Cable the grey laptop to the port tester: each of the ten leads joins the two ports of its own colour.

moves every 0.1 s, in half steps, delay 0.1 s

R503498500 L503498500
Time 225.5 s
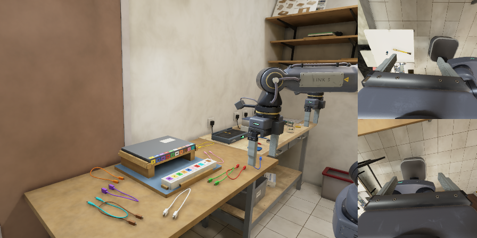C512 R667562525500600500575500567110e744501511 L565563408500600500575500567110e642501398

R503494500 L503494500
R503480500e500482500 L503480500e500482500
R501464499e500464500 L503462500e500464500
R501452499e500456500 L503450500e500456500
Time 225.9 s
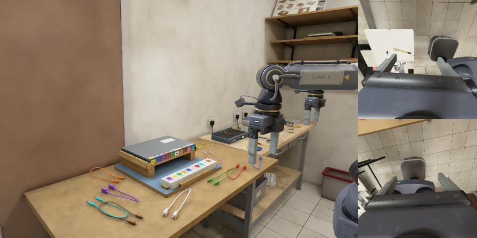C512 R667559525500600500575500567110e744500511 L565560408500600500575500567110e642500398

R504450498e500458500 L504448498e500458500
R504452498e501460499 L501452499e500460500
R503460500e500460500 L501460499e500460500
R503466500e500460500 L503466500e500460500
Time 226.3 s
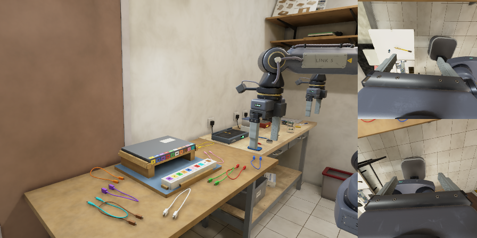C512 R667548525500600500575500567110e744490510 L565550408500600500575500567110e642491398

R503478500e500464500 L503476500e500464500
hold
hold
R503498500
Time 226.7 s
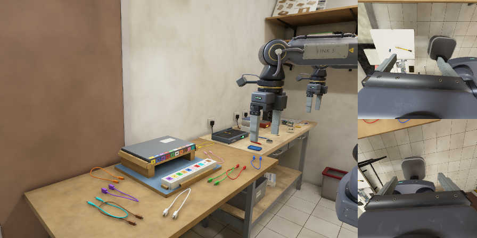C512 R667545525500600500575500567110e744483510 L565546408500600500575500567110e642483398

hold
hold
B501501500
B505505499
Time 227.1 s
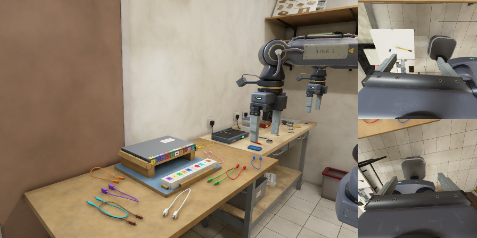C512 R667544525500600500575500567110e744484510 L565546408500600500575500567110e642484398

B511511497
B518517494
B525524493
B530529491
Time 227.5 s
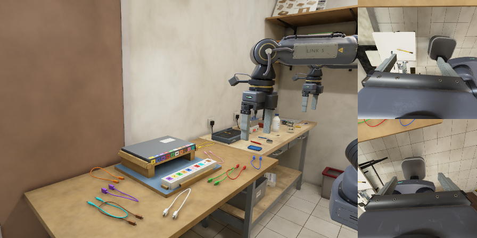C512 R660544526500600500575500566110e738484511 L557546411500600500575500566110e636484399

B535534490
B540538488
B544542488
B547544487
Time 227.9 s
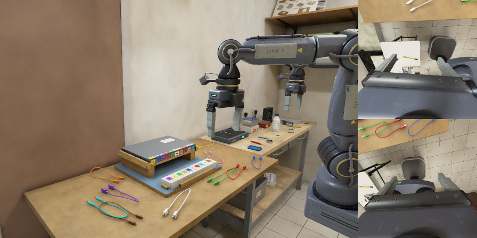C512 R641544529500600500577500563110e719484511 L533546417500600500578500563110e614484403

B548546486
B549547486
B550548486
B549547486
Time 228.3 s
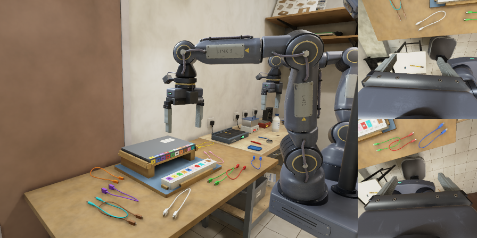C512 R615544535500600500580500560110e693484513 L503546427500600500580500560110e583484410

B548545486
B545543487
B541540488
B537536489
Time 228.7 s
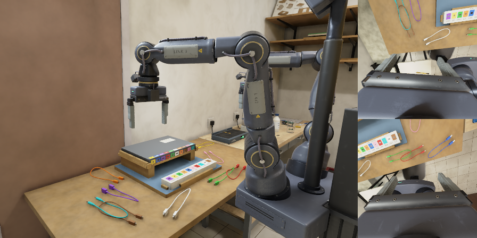C512 R590545541500600500582500557110e667484517 L474546439500600500582500557110e553484418

B532530491
B526525493
B520519494
B514513496
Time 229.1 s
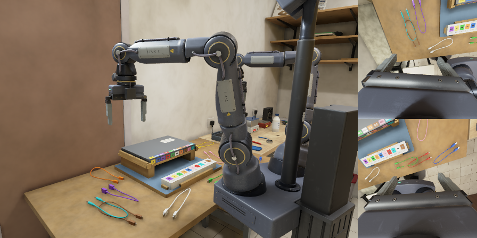C512 R574544546500600500584500554110e650484519 L455546446500600500584500554110e533484424

B507507498
hold
hold
hold
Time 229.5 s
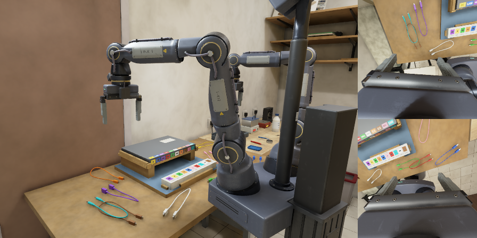C512 R572544547500600500584500554110e645484520 L452546448500600500584500554110e527484425

R500500500
hold
hold
hold
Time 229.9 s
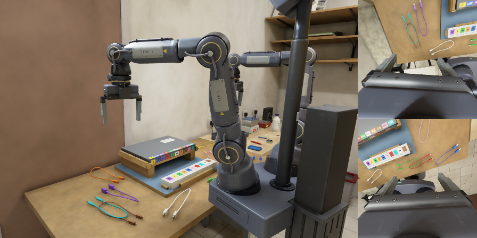C512 R571544547500600500584500554110e645484520 L452546448500600500584500554110e527484426

R503534491497486494500 L506510525501500501460
R501574484494470486460 L510526556504498504460
R499602480489456479460 L511536579506496505460
R499618475485448478460 L513542592507496504460
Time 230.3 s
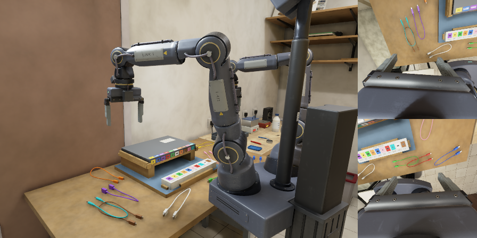C512 R571555545508600497575496566110e642484522 L453550456499600502584500555100e527484426

R501622473482448478500 L514544596507498504460
R501622473481448479460 L516544600507498504460
R501600479485458484460 L515542599509498505466
R501574484488472489460 L516542594507496507500
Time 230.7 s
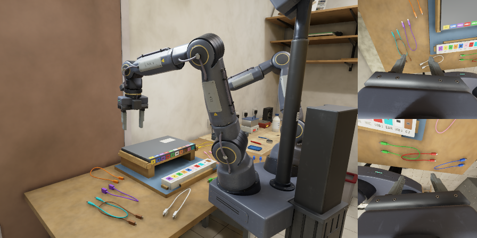C512 R571582539527596490543497590070e625488533 L456560478496600506583500557053e522485428

R501546487493482493500 L517542596507496507500
R501524493497492497500 L516544597509498505500
L514544596509498505500
R503502500500500500500 L516542597509496505500
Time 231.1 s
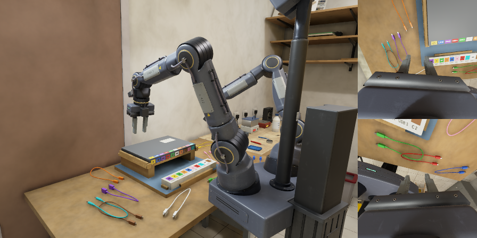C512 R570591537533594489532500595033e616492538 L459570499491599512581500558036e514487434

L514542596507496504500
R503498500 L514542596506498505500
L514542596507498507500
L514540590509496505500
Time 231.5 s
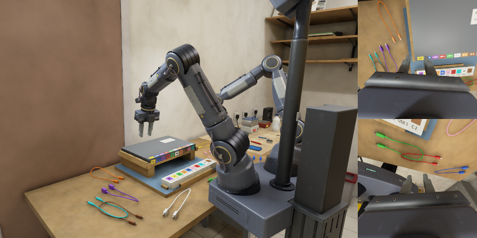C512 R570591537533594489532500595030e616492538 L462580521487598516580501560036e505492446

L512534575507498504500
L509522552504500504500
L507510528503500503500
hold
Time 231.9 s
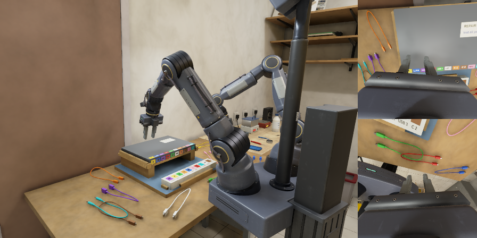C512 R570591537533594489532500595030e616492538 L464587536484597520579500561036e500496457

hold
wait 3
L503498497
R504498498
hold
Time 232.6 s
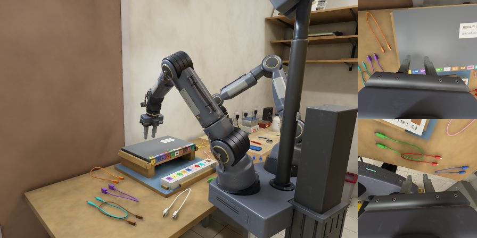C512 R570591537533594489532500595030e616492538 L464587536484597520579500562036e500496458

hold
hold
R498492487497520506500
R492482476493544510500
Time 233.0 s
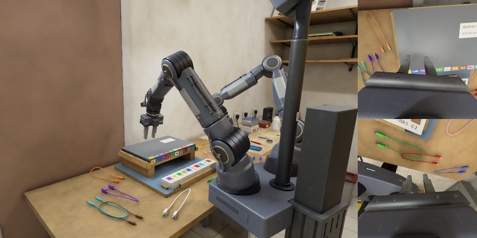C512 R571591537532594488534500594030e616492538 L464587536484597520579500562036e500496458

R490478469489560512500
R487478464486572512505
R486482462485576510500
R485488461480576509500
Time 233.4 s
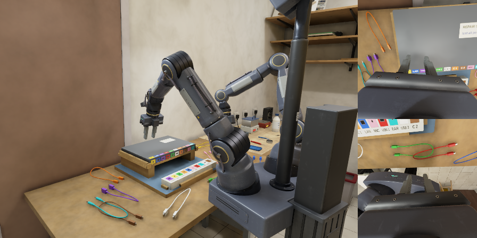C512 R568586530513594469574511567030e624489535 L464587536484597520579500562036e500496458

R485498464476574505500
R485506467472574504500
R485516467468572502500
R486526465465570500500
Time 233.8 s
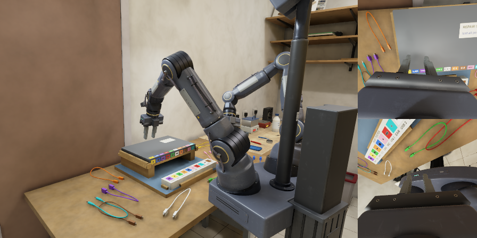C512 R563587521483585450597523505030e632488534 L464587536484597520579500562036e500496458

R485546467462568497500
R485566467460566496500
R486590468460560496500 L501498499
R488606469462554497500
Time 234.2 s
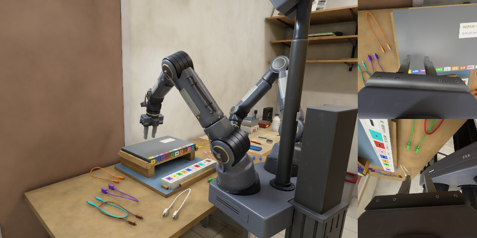C512 R559602514458569441587513453035e628496547 L464587536484597520579500562036e500496458

R492596476469538498500
R495572485477524498500
R497546489487514499500
R498524493494508500500
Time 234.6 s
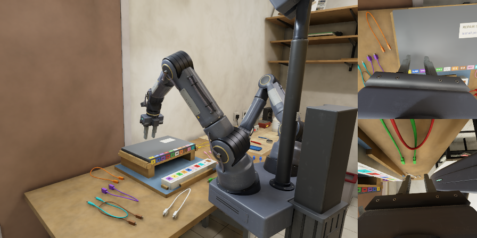C512 R558618511447560440575501434035e626515565 L464587536484597520579500562036e500496458

R500508494
hold
hold
hold
R491516492500502500490
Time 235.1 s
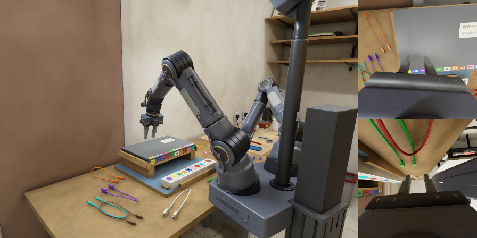C512 R558620510445559440574500432035e627521569 L464587536484597520579500562036e500496458

R480534484500504500500
R474548481500506500500
R477552484500506500500
R485544489500504500500
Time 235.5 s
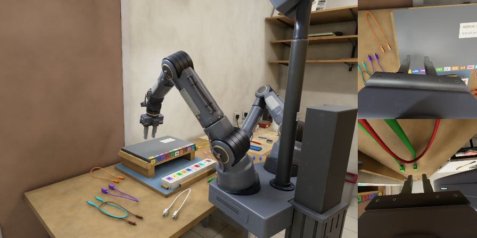C512 R553626508444559442572500431025e626533575 L464587536484597520579500562036e500496458

R496530493
R500516497
R501510499
hold
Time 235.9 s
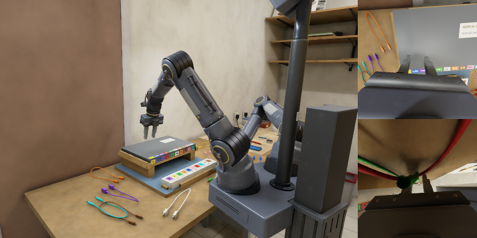C512 R551633506443558442571500429025e627546579 L465587536484597520579500562036e500496458

R501508499501502499475
hold
hold
hold
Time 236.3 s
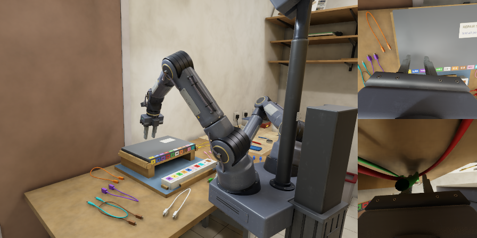C512 R551633506442558443570500429023e628547579 L465587536484597520579500562036e500496458

L501498499
hold
hold
hold
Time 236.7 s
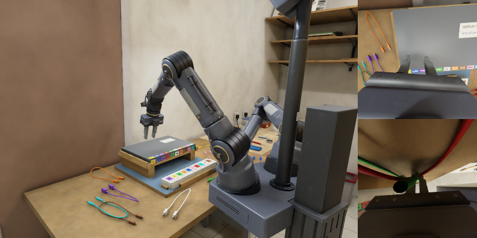C512 R551633507442558443570500429009e628547579 L465587536484597520579500562036e500496458

R501480499503500497500
R501450501504502496500
R499422510507508490500
R498410520512514481500
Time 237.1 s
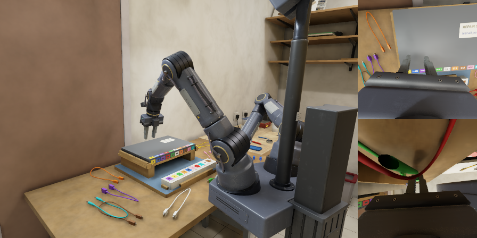C512 R551626507443561445569500428009e627532574 L464587536484597520579500562036e501496458

R495412526516518480500e468310377
R494420527518518478500e480338358
R497422530518520478500e496364346
R498416528515520478500e516392345
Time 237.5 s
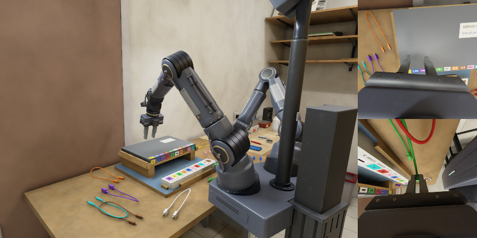C512 R550610512447574458561498420009e622502553 L464587536484597520579500562036e500496458

R499408524513522480500e541422363
R503404520514522483500e559448388
R506400514509522487500
R510400507505520491500
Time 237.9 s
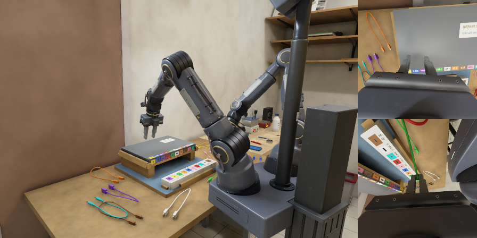C512 R550591518453585475547500412009e631484523 L464587536484597520579500562036e500496458

R511400500503518497500
R514398494500516500500
R515400492499516501500
R514398491499516501500
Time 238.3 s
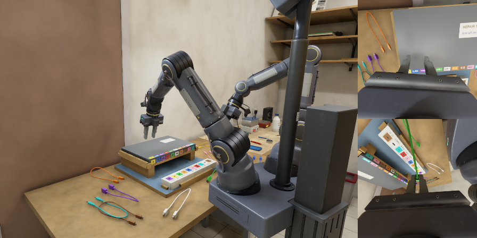C512 R553568519453587483535501406009e649482513 L465587536484597520579500562036e500496458

R514396491497516503500
R514400491499516504500
R514402491500516503500
R514408491499514501500
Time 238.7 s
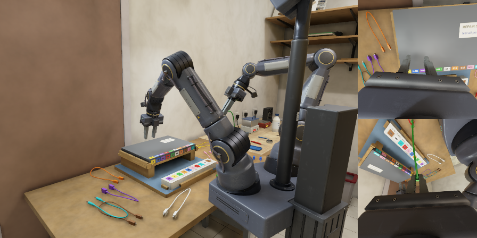C512 R556546517449585489523500403009e662486512 L465587536484597520579500562036e500496458

R511422491499512501500
R510436493499510501500
R508450494500508503500
R506470497
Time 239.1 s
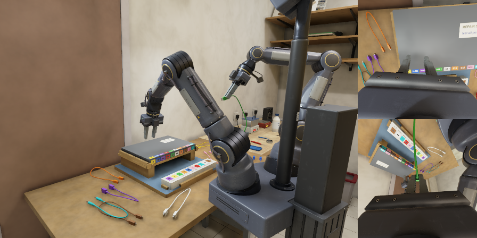C512 R558528516447585493513500401009e666487512 L465587536484597520579500562036e500496458

R503484497500502500500
hold
R501498499
hold
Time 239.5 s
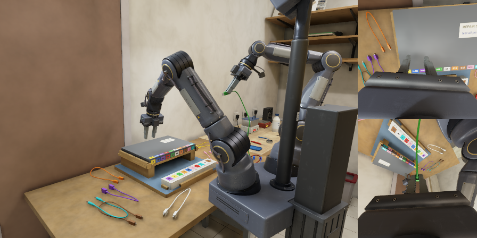C512 R558524516447584494511500401009e667488512 L465587536484597520579500562036e500496458

hold
hold
hold
hold
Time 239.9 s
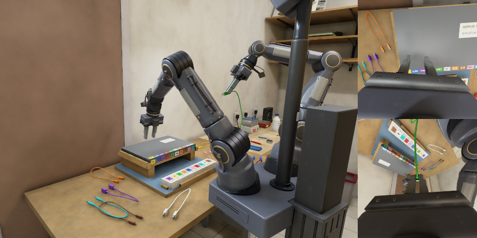C512 R558524516447584494511500401009e667488512 L465587536484597520579500562036e500496458

hold
hold
hold
hold
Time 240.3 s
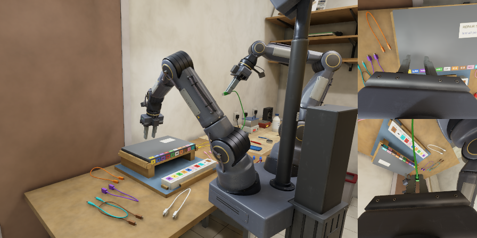C512 R558524516447584494511500401009e667488512 L465587536484597520579500562036e500496458

hold
hold
hold
hold
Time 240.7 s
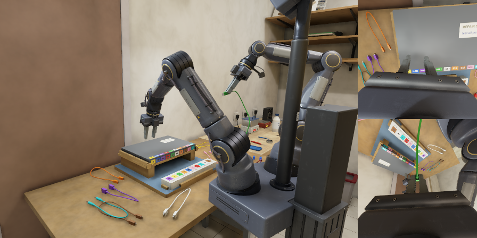C512 R558524516447584494511500401009e667488512 L465587536484597520579500562036e500496458

hold
hold
hold
hold
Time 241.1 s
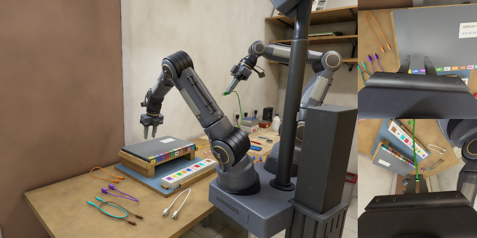C512 R558524516447584494511500401009e667488512 L465587536484597520579500562036e500496458

hold
hold
hold
hold
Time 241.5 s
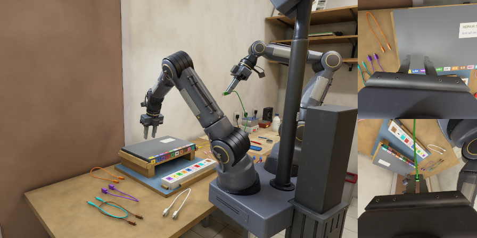C512 R558524516447584494511500401009e667488512 L465587536484597520579500562036e500496458

hold
hold
hold
hold
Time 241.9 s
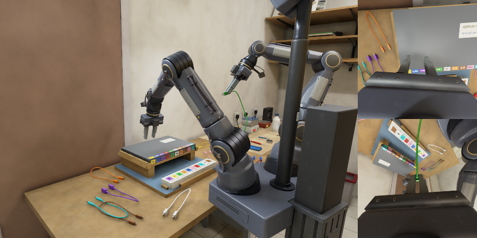C512 R558524516447584494511500401009e667488512 L465587536484597520579500562036e500496458

hold
hold
hold
hold
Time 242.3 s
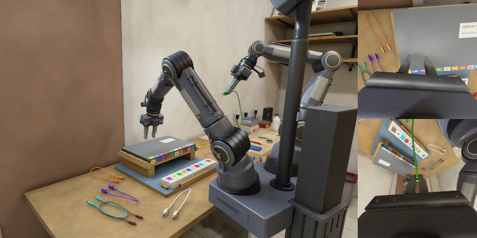C512 R558524516447584494511500401009e667488512 L465587536484597520579500562036e500496458

hold
hold
hold
hold
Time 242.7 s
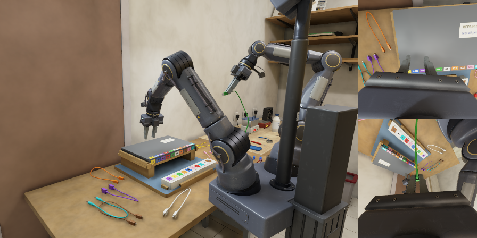C512 R558524516447584494511500401009e667488512 L465587536484597520579500562036e500496458

hold
hold
hold
hold
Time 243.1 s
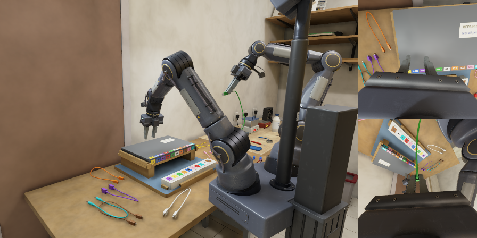C512 R558524516447584494511500401009e667488512 L465587536484597520579500562036e500496458

hold
hold
hold
hold
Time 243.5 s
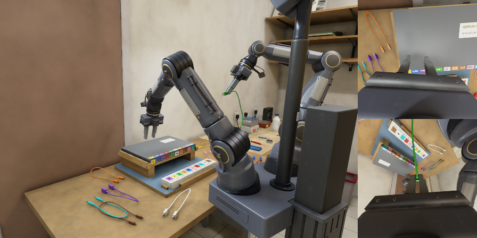C512 R558524516447584494511500401009e667488512 L465587536484597520579500562036e500496458

hold
hold
hold
hold
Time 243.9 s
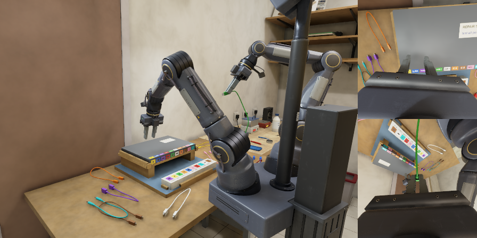C512 R558524516447584494511500401009e667488512 L465587536484597520579500562036e500496458

hold
hold
hold
hold
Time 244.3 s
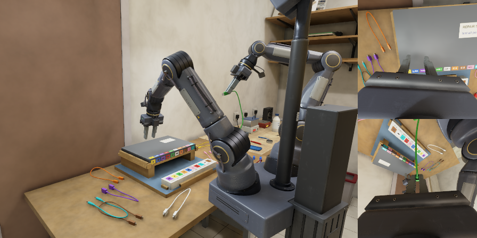C512 R558524516447584494511500401009e667488512 L465587536484597520579500562036e500496458

hold
hold
hold
hold
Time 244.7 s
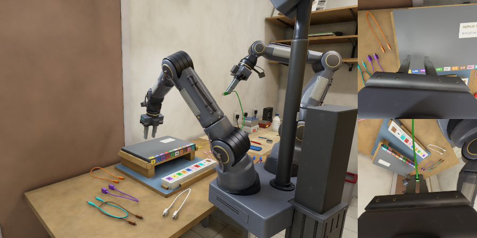C512 R558524516447584494511500401009e667488512 L465587536484597520579500562036e500496458

hold
hold
hold
hold
